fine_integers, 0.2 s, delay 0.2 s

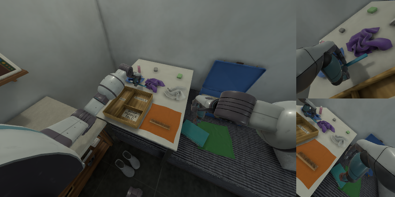R 539 -101 229, 0 0 -100, 99 17 0, 60, tips 21 18 153, 30 98 154, 6 98 154. L 830 405 50, 0 0 -100, -100 2 0, 0, tips 24 -42 133, 28 -70 135, 9 -56 78. Base. Head 22 49. Camera 173 29 690, 61 25 -75, 37 -93 0
53894,-10107,22871,20200,24028,-67,6004,2150,1766,15299,2978,9794,15447,591,9826,15430,83038,40544,4972,22021,-22381,-24,0,2438,-4239,13279,2750,-6991,13511,861,-5569,7838,0,0,0,3829,8492

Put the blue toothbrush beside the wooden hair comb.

53849,-10121,22877,20200,24029,-66,6047,2142,1680,15312,2974,9829,15458,590,9815,15442,81654,39050,10008,22001,-22367,-63,0,2462,-4559,13116,2818,-6593,13316,861,-5571,7828,2,-2,0,3837,8484
